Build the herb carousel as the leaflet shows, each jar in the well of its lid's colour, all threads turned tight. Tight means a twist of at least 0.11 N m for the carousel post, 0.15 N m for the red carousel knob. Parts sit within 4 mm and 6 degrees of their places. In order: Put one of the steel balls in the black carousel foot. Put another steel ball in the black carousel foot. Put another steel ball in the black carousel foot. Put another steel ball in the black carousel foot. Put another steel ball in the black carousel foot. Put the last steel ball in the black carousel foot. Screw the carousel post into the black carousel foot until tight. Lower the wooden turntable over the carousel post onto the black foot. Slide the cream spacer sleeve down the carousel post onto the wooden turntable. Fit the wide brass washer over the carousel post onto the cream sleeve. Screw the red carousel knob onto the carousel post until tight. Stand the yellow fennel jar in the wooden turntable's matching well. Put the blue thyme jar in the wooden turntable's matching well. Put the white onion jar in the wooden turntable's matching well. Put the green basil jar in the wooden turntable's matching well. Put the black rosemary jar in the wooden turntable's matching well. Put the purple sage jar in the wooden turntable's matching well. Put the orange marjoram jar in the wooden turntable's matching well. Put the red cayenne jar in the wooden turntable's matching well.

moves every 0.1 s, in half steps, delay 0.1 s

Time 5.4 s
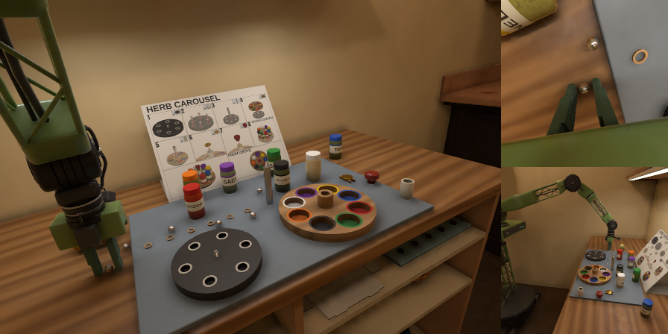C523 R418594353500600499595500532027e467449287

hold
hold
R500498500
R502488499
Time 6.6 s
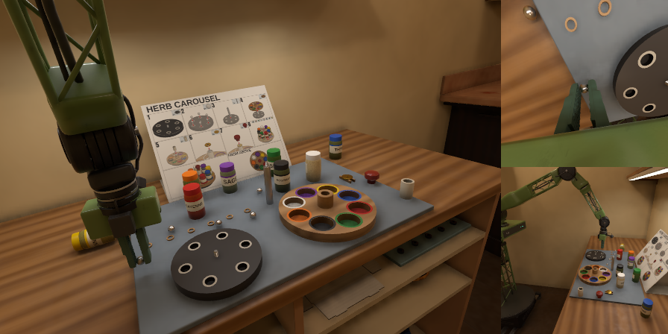C523 R442584345499600500595501532015e479430286

R595480468
R595480468
R593486468499500498500
R577504472
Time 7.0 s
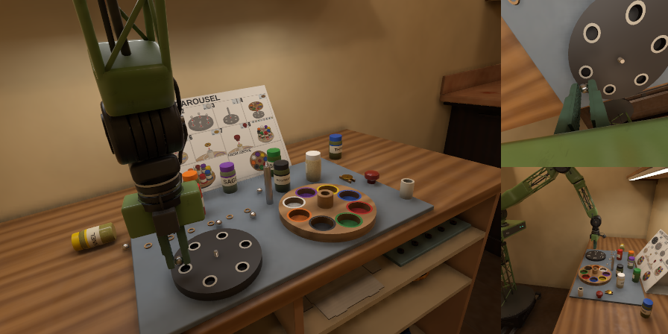C523 R463580338499600500595501532015e491419285

R558524479
R532534490
R511532496
R502520499
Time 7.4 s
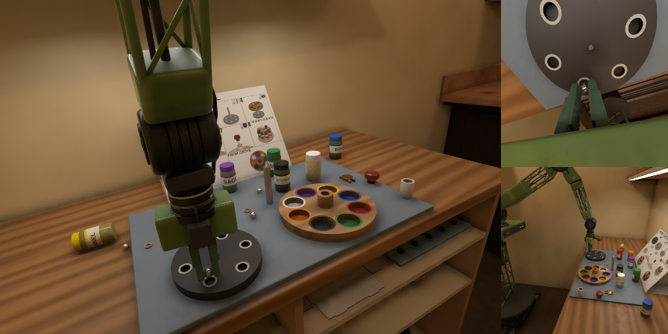C523 R473585334500600499595500532015e497417288

hold
hold
hold
R500500500500500500506
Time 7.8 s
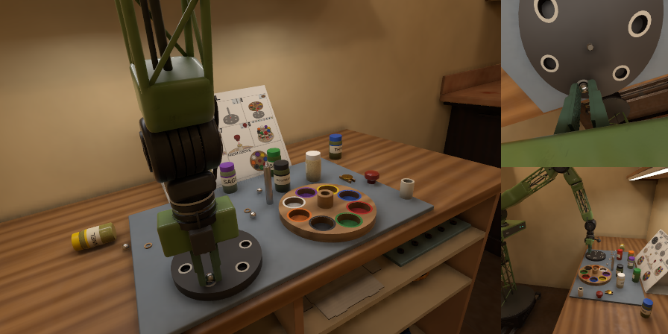C523 R473586334500600499595500532015e497419289

R500500500
hold
hold
hold
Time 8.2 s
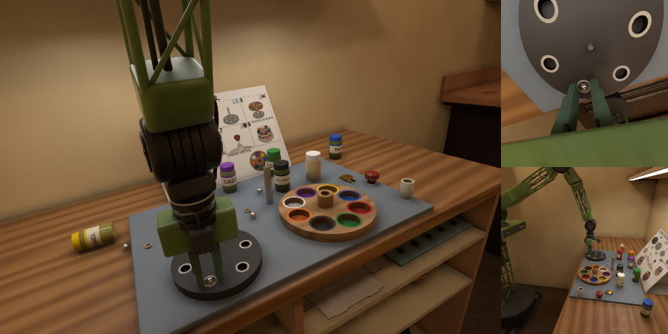C523 R473586334500600499595500532021e497419289

hold
hold
R500488500500508500500
R498476501500516500500
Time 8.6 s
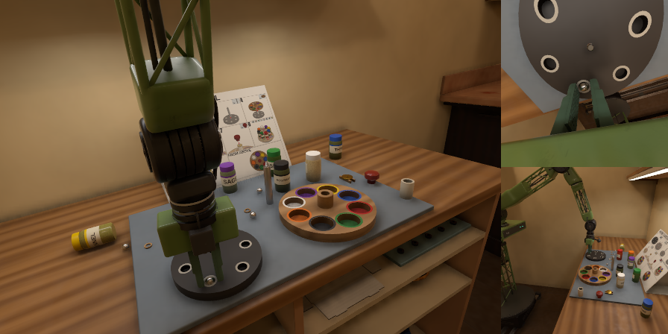C523 R473586334500600499595500532021e497419289

R485474509500526500500
R464486522500536500503
R441498538500548500503
R422504549500556500500
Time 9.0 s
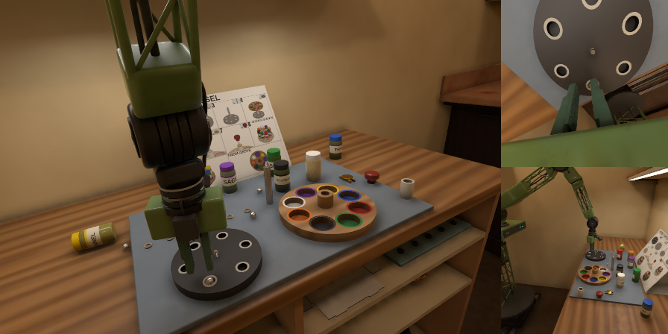C523 R468582337500600499600500509024e496417287

R413508557500562500500
R410508559502564499500
R410508559502564499500
R410508559500564500503
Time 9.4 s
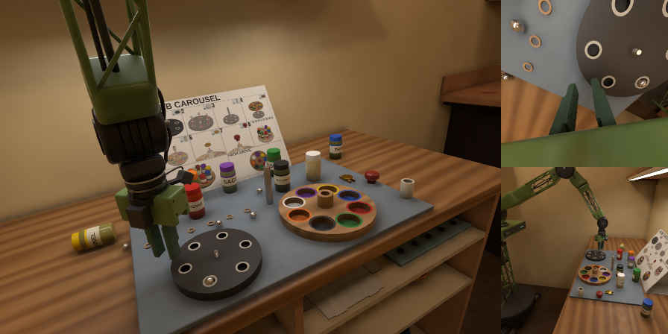C523 R449583349500600500593499463024e487427288

R410508559501564502500
R409508557503564501500
R414508554503560501500
R425508550501554502500
